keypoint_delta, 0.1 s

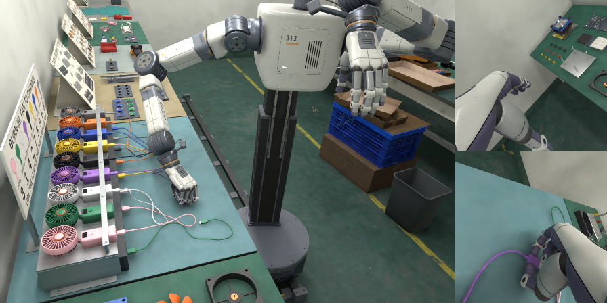R -113 794 900, -10 98 -19, 87 0 -49, 5, tips 18 33 106, 18 60 107, 7 45 63, -11 42 57, -22 42 52. L 277 293 691, 0 100 0, -4 0 100, 96, tips 15 12 123, 21 -106 124, 4 -106 125, -13 -107 122, -28 -104 102. Base. Camera 791, 3 54 84, 100 -5 0

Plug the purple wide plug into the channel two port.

R508507516486488465478488471t500503499i500497499m500500501r500500501l501500501 L500500500 B500500500
